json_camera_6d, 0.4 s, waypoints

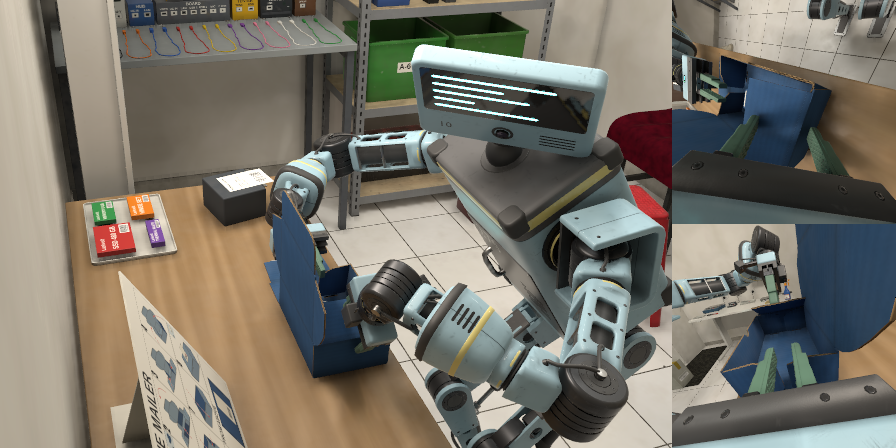R -45 93 1502, 32 60 -74, -94 11 -32, 22. L 35 177 1335, -24 38 90, 25 91 -32, 68. Base. Camera 917, 3 -86 -51
{"right": {"position": [-0.045, 0.093, 1.502], "rotation": [0.110, -0.794, -0.598, -0.941, 0.110, -0.319], "gripper": 0.022}, "left": {"position": [0.035, 0.177, 1.335], "rotation": [0.938, -0.151, 0.311, 0.252, 0.915, -0.317], "gripper": 0.068}, "base": [0.000, 0.000, 0.000]}

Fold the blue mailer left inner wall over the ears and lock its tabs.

{"right": {"position": [-0.044, 0.096, 1.504], "rotation": [0.103, -0.782, -0.614, -0.943, 0.121, -0.311], "gripper": 0.033}, "left": {"position": [0.034, 0.178, 1.336], "rotation": [0.938, -0.151, 0.311, 0.252, 0.914, -0.318], "gripper": 0.068}, "base": [0.000, 0.000, 0.000]}
